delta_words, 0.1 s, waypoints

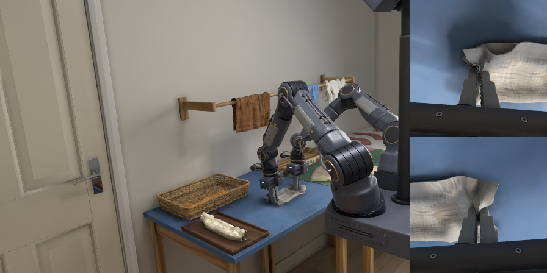R 381 612 1602, -9 99 -7, 72 12 68, 4. L 253 611 1478, 10 99 8, 72 -12 68, 6. Base. Camera 631, -2 20 98, 100 9 0

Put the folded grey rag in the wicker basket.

R up 8 tipaway 0 close 2 L right 1 up 9 ccw 1 tipleft 1 close 1 B500499500
